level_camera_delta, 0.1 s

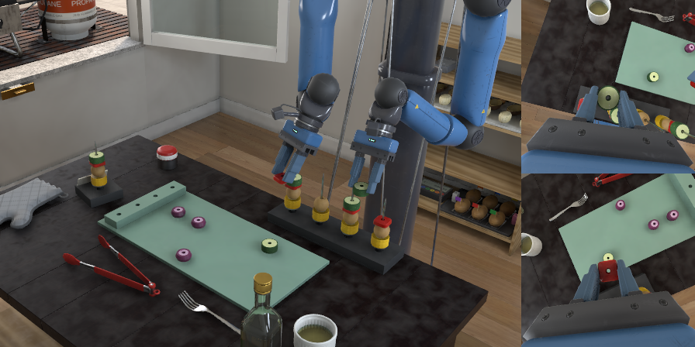R 74 784 1419, -39 88 -27, -56 0 83, 34. L 257 783 1369, -26 88 -39, -83 0 56, 37. Base. Camera 993, 1 48 88, 100 -2 0

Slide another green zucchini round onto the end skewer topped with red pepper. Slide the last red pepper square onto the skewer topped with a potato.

R544496528501486500496 L538497501500500500497 B500500500
